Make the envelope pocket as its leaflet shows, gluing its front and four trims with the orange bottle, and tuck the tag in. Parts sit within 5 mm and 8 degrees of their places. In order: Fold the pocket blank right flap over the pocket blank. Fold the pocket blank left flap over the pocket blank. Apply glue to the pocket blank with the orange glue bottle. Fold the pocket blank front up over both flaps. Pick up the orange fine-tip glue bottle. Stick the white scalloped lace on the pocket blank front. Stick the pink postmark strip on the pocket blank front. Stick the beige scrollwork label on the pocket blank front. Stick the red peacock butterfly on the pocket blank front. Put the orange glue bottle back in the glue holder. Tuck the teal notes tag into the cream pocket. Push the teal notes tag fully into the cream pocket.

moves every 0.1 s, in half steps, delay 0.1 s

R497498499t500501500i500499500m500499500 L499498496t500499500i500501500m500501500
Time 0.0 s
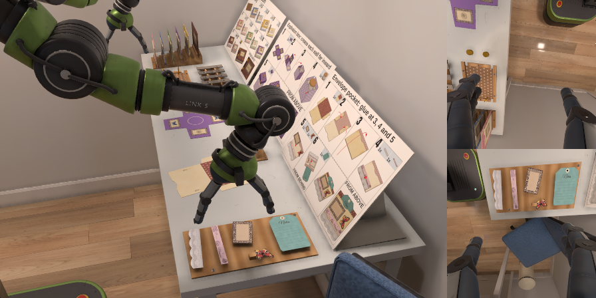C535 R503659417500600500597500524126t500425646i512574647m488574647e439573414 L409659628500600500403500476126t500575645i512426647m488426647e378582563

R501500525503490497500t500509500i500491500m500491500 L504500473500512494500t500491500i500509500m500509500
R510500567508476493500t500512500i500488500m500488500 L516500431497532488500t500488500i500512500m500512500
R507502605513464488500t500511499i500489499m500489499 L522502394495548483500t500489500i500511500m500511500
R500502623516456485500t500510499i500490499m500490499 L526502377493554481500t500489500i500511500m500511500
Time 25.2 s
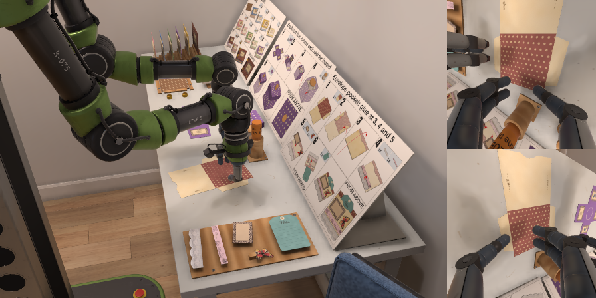C535 R501693496482588543466453581037t500472646i512526646m488526646e440618431 L502693525517589457466547582036t500527645i512474647m488474647e414620524

hold
R497498499
R497502499 L497502499
R497518499500502500500 L497518499
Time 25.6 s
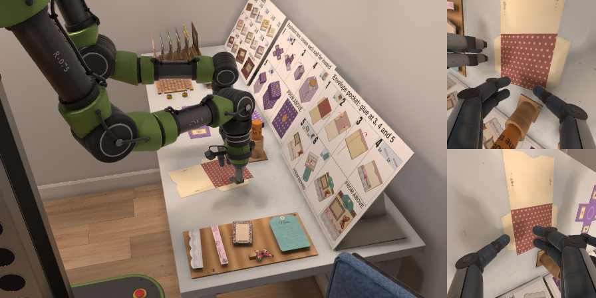C535 R501693496482588543466453582037t500472646i512526646m488526646e440618431 L502693525518588457466547582036t500527645i512474647m488474647e414620524

R497536499 L497536499499500498500
R497540499 L497540499
R499532498 L497534499
R499524498 L497526499
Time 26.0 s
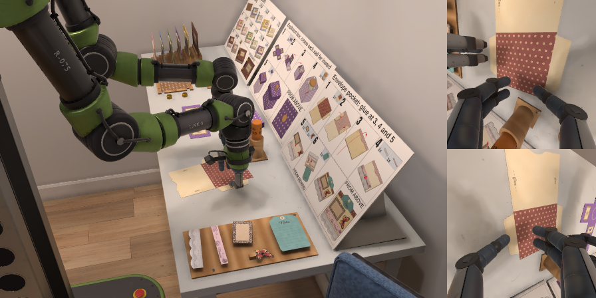C535 R501699496482588543467453582037t500472646i512526646m488526646e441617432 L502699525518588456467547582036t500527645i512474647m488474647e415620524

R499520498 L497522499
hold
R497506499 L499508498
Lt500503501
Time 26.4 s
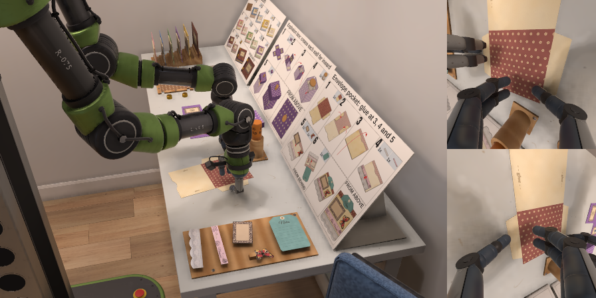C535 R501701495482588543467453582035t500474645i512526646m488526646e442617433 L502702525518588457467547582034t500525644i512474647m488474647e416620524

hold
Rt500498501 Lt500504502
Rt500497501 Lt500505502
R495502504 Lt500506502
R493498509t500496501
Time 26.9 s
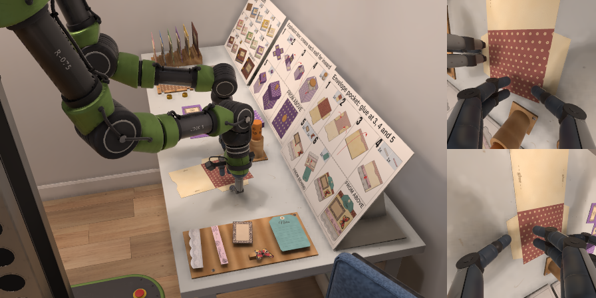C535 R501702495483589543467454582035t500474645i512526646m488526646e442617433 L502702525518589457466547582033t500524645i512474647m488474647e416620524

R491498514 Lt500507502
R491500516
R493502514 Lt500508503
R495502509t500499501
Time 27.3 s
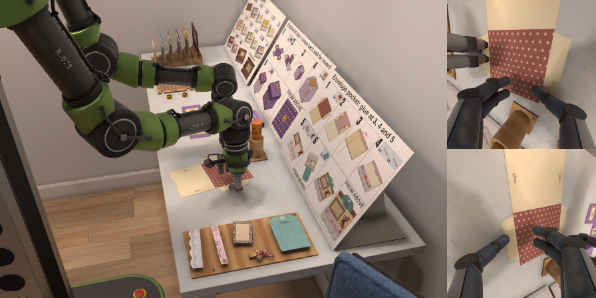C535 R500701497483589543467454582039t500470645i512526646m488526646e442617434 L502702525518589457466546582034t500525645i512474647m488474647e416620524

R496500506 Lt500508502
R496496506t500501501 Lt500508502
R496492506t500502500 Lt500509502
R494488507t500504500
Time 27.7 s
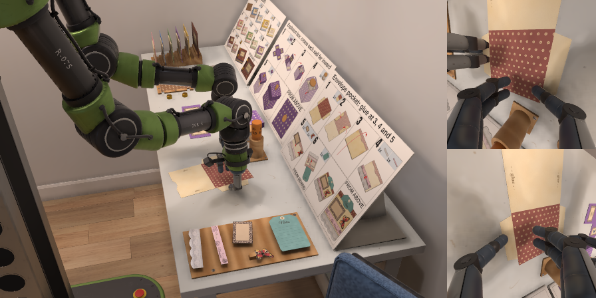C535 R500700498483589543467454582041t500468647i512526646m488526646e442617434 L502701525518589457466546582034t500525645i512474647m488474647e416620524

R495484509
R493482514t500507499 Lt500510502
R491484521t500508498
R489488526t500509498 Lt500510502
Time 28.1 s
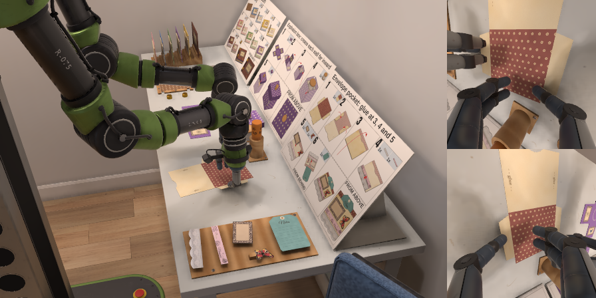C535 R499698499483589543467454582042t500467647i512526646m488526646e442617434 L502701525518589457466546582036t500527646i512474647m488474647e416620524

R488494530t500510498
R487502533t500511498
R488512530t500509499
R492516523t500503500
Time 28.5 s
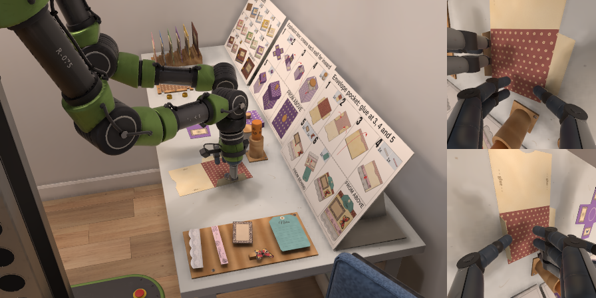C535 R497698504482589543467454582031t500478644i512526646m488526646e442616436 L503701525518589457466546582036t500527646i512474647m488474647e416620524

R497514508t500501500
R501514493t500499500
R505510485t500497501
R504508483t500496501
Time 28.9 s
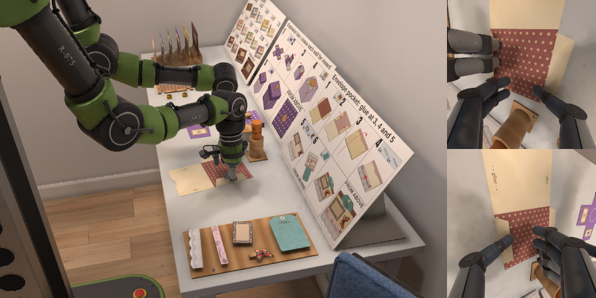C535 R497700504482588543467453582031t500478645i512526646m488526646e443616437 L503701525518589457466546582036t500527646i512474647m488474647e416620524

R504510488t500495501
R501514493
R499518498t500496501
R499518498t500495501
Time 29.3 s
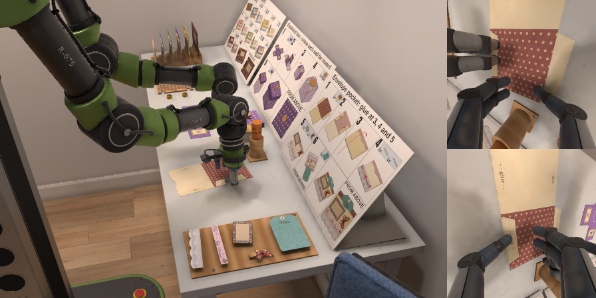C535 R498702503482588543467453582032t500477644i512526646m488526646e443616436 L503701525518589457466546582036t500527646i512474647m488474647e416620524

R497518499t500493502
R498516501t500491502
Rt500489503
Rt500487504 Lt500508501
R498512501t500485504
